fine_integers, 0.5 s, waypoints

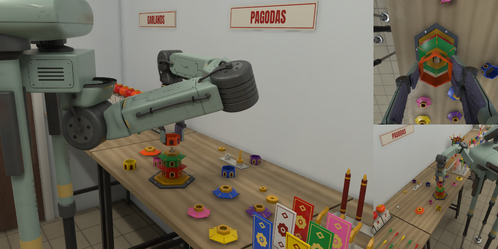R 429 258 159, 0 0 -100, 87 49 0, 50. Base. Camera 402 -844 507, 7 96 -27, 100 -7 1
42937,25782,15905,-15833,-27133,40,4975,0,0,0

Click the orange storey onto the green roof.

43171,25958,13214,-15838,-27127,32,4062,-8,-24,0
